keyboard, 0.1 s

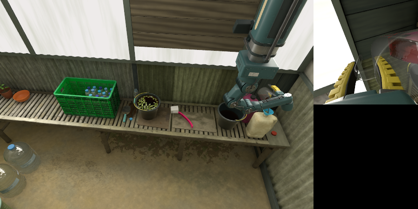R 963 1039 1161, 2 21 98, -1 98 -21, 45. Base. Camera 1520, 0 72 69, 100 0 0

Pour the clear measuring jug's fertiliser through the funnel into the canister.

> r1 s2 i1 x12
